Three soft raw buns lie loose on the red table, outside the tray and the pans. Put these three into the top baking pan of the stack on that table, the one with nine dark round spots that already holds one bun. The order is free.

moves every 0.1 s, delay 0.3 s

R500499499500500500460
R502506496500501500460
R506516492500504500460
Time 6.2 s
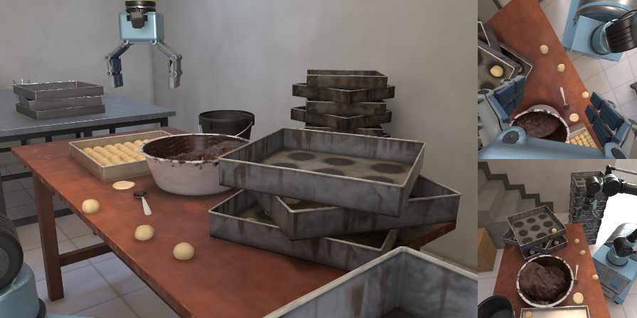C516 R448528495500600500401500514120

R510526487500508500469
R514535483500511500500
R516541481500513500500
R516542481500515500500
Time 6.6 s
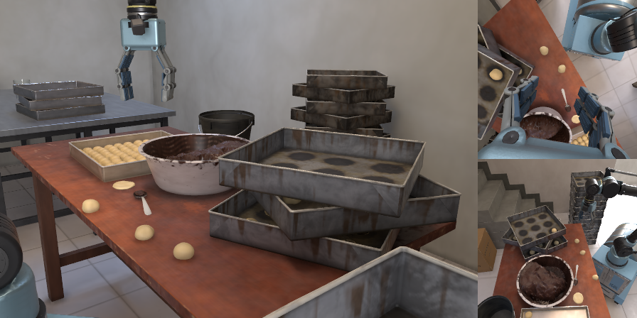C516 R449531494500600500401501517084

R516542481500517500500
R516541481500517500500
R515541482499517500500
R514541483499517500500
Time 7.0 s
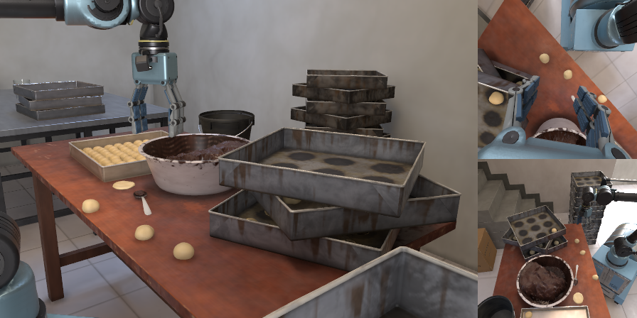C516 R456548487500600500406500535078

R514542484499517499500
R514543483500517499500
R512543484500515500500
R511542486500513500500
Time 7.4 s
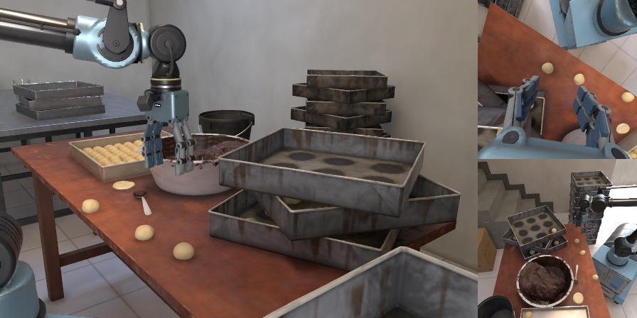C516 R463569479500600500420499561078

R509537490499511500500
R505529493499508500500
R503518496
R501507498500501500500
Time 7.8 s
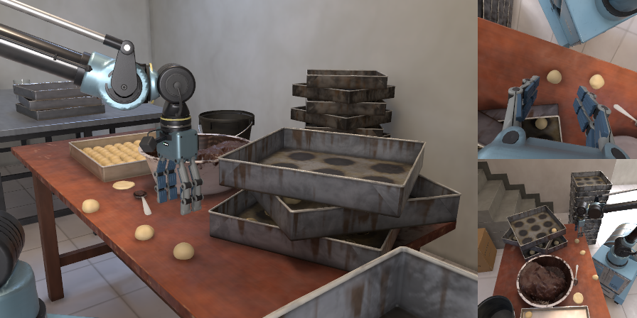C516 R468589473500600501436499577078

R500500499
hold
hold
hold
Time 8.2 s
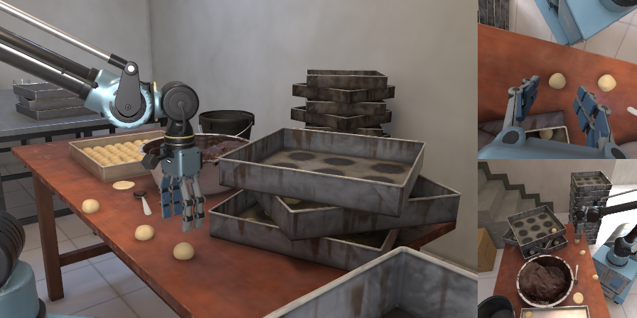C516 R469595472500600500440500580078

hold
R501498498
hold
R500499498
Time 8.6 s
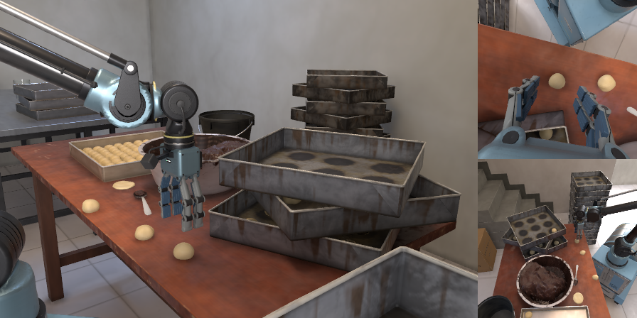C516 R469595472500600500440500580078

hold
hold
R500509499
R500519500
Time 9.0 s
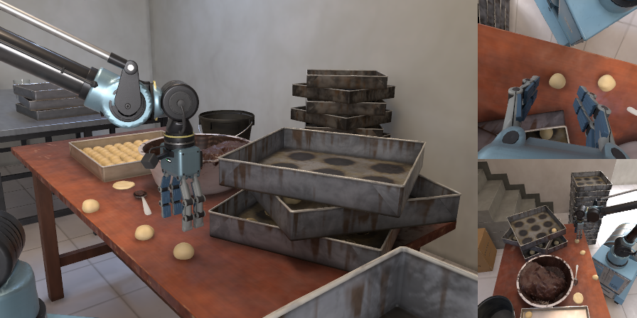C516 R469595472500600500440500580078

R500526500
R500528499
R500527499
R500523499
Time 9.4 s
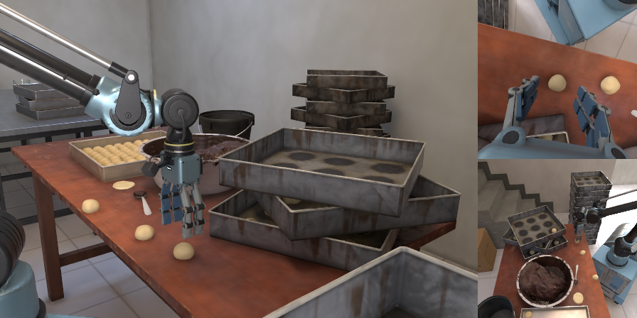C516 R469601472500600500440500580078

R500517499
R500511499
R500505499
hold
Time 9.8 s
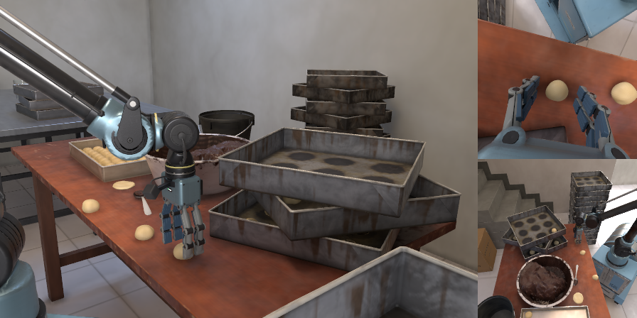C516 R469612472500600500440500580078

hold
R500499499500500500460
hold
hold
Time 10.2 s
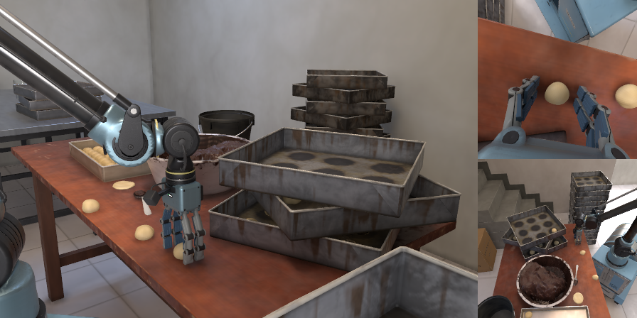C516 R469614472500600500440500580078

hold
R500498498500500500497
R500492498
R500485499
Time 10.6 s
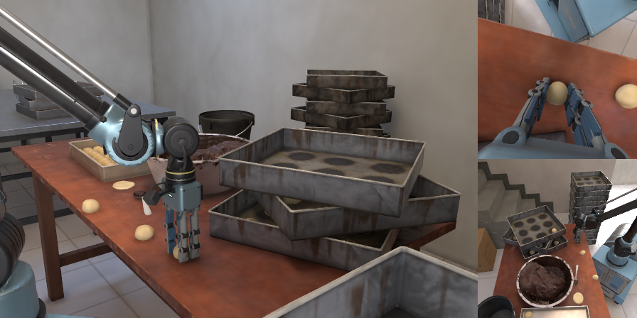C516 R469614472500600500440500580038

R501477499
R501470499
R503464499
R503461500
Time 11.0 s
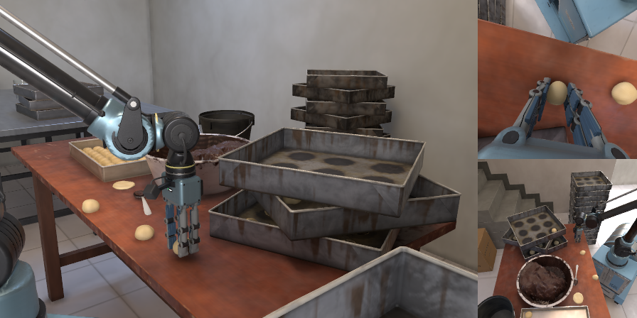C516 R469610472500600500440500580036

R504465500
R504472499
R503484499
hold
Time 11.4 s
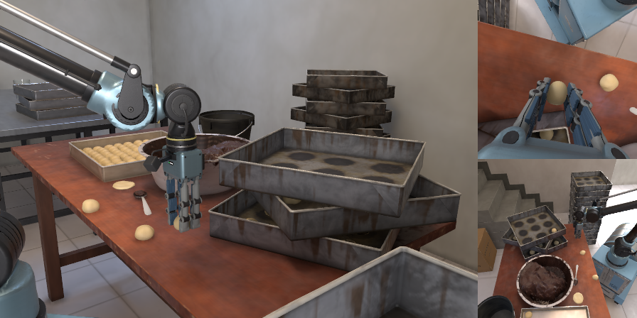C516 R470595472500600500440500580036

hold
hold
R504485499
R508470500
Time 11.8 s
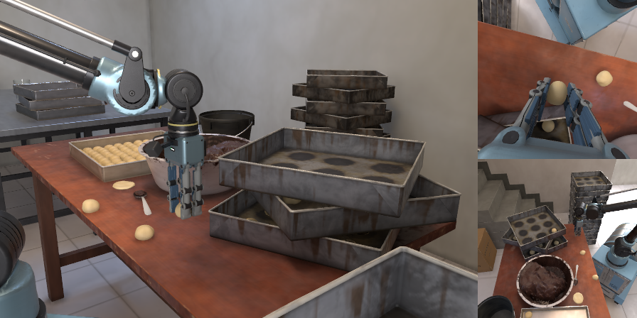C516 R471589472500600500440500580036

R514459501
R520455503
R526454504
R531456505
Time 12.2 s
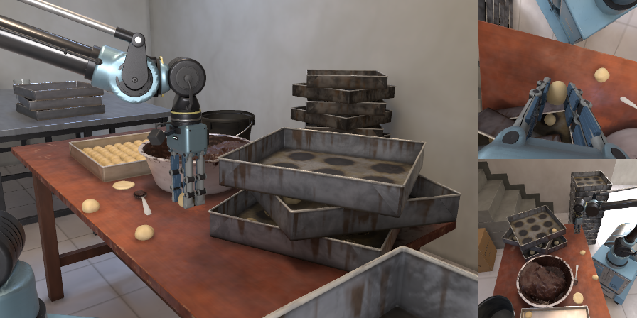C516 R474581473500600500440500580036

R537461506
R542467507
R547474507
R550480508
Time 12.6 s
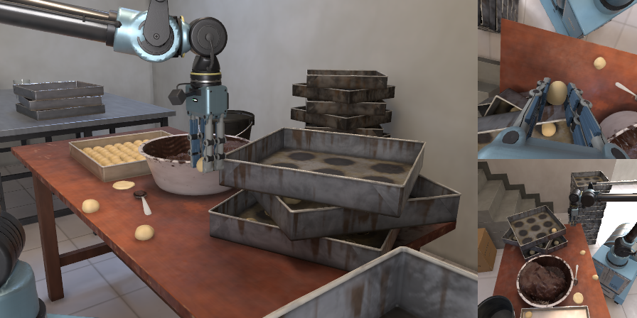C516 R485562475500600500440500580035

R552489509
R553496509
R553504509
R551511509
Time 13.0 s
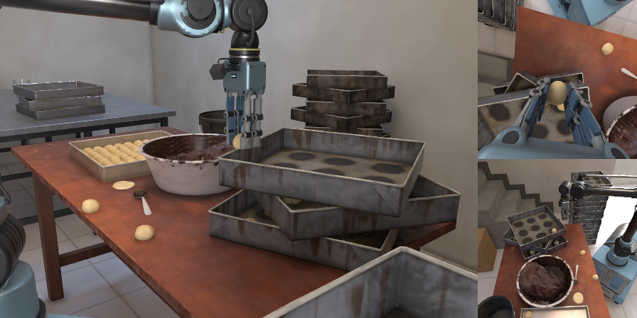C516 R505552479499600500440500580035

R548521508
R543528507
R534534505
R524536503
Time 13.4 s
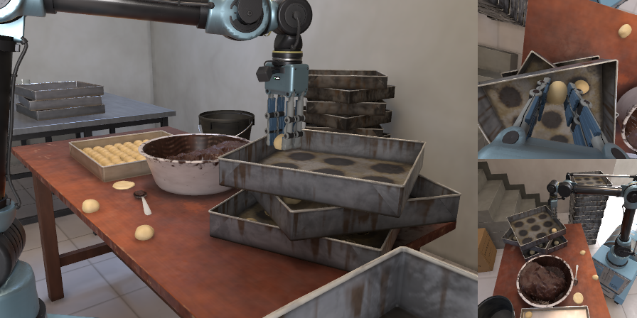C516 R525554483499600500440500580035

R514534501
R507528500
R503520499
R501514499
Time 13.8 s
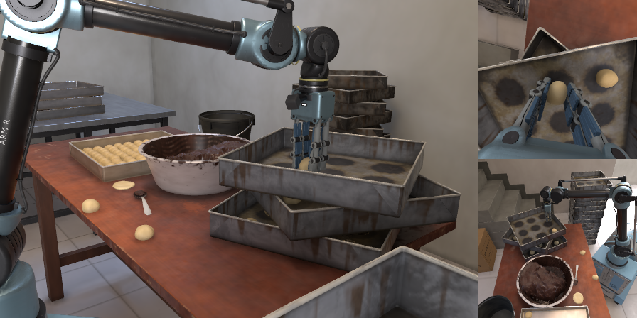C516 R541570485499600500440500580035

R500507499
hold
hold
R500499499500500500527
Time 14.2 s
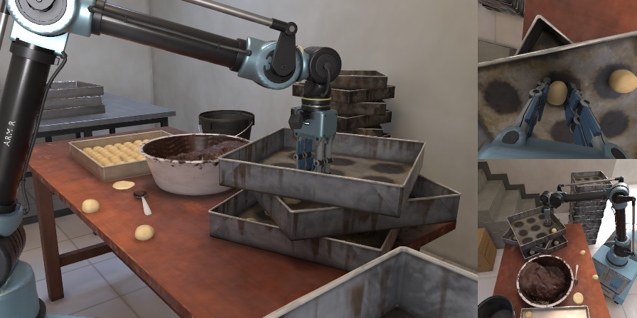C516 R542579486500600500440500580035

hold
hold
hold
R499497499
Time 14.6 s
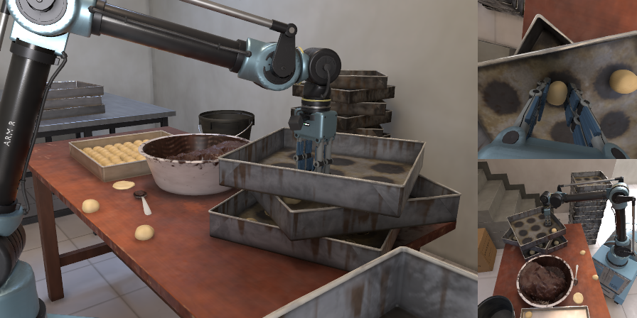C516 R542579486500600500440500580040

R499487499
R497475499
R491463499
R483457500
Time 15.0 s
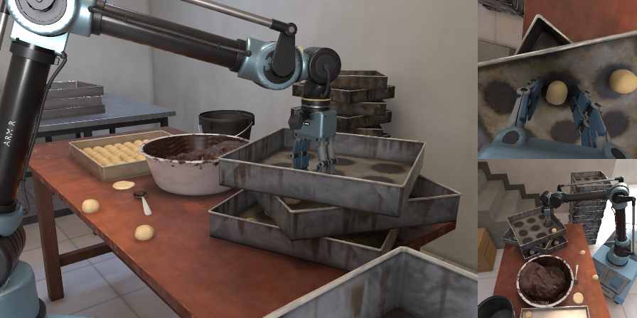C516 R542578486500600500440500580062

R473458501
R465463503500500500516
R457470503
R452478504
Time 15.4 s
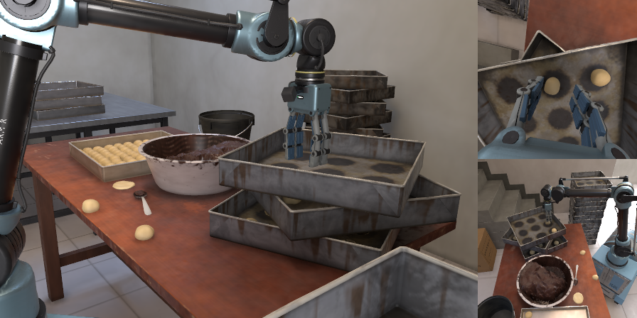C516 R537562486500600500440500580062

R449486503501500500500
R448493504
R447499504
R448504503
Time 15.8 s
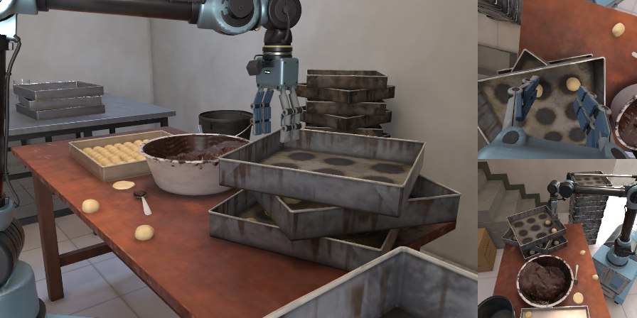C516 R518550488500600499440501580078

R448508503
R449512504
R450516504
R451519503
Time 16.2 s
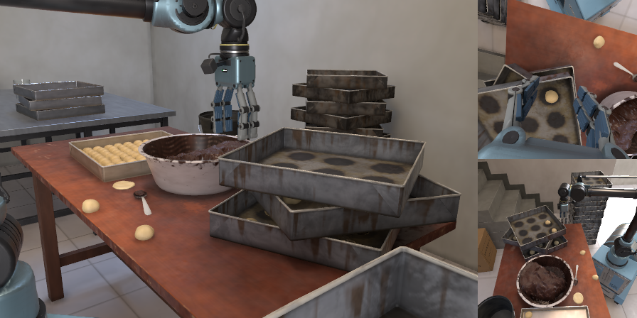C516 R495551490501600500440500580078

R453523503
R455527503
R457530503
R459533503
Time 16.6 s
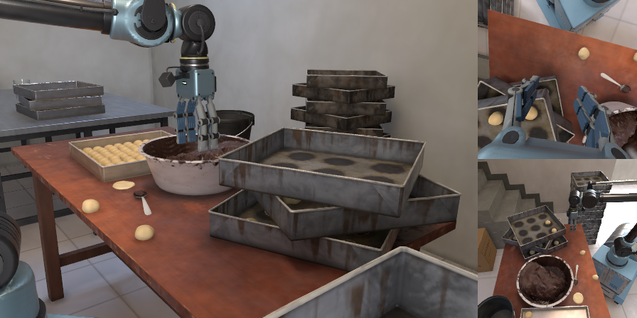C516 R477557492501600500440501580078

R463536502
R466539502
R471541502
R477540501
